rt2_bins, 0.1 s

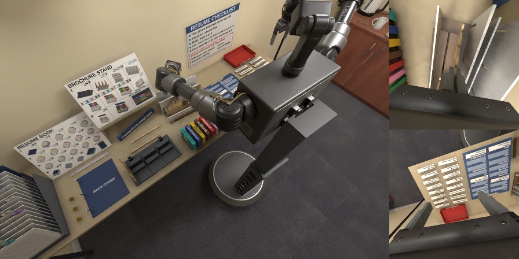R 424 -470 430, 0 0 -100, 0 100 0, 110. L 606 228 142, 0 0 -100, 100 -4 0, 4. Base. Camera -186 563 1184, 42 -25 -87, -55 -83 -3

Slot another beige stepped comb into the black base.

0 128 128 128 128 128 128 0 128 125 132 128 128 128 254 128 128 128
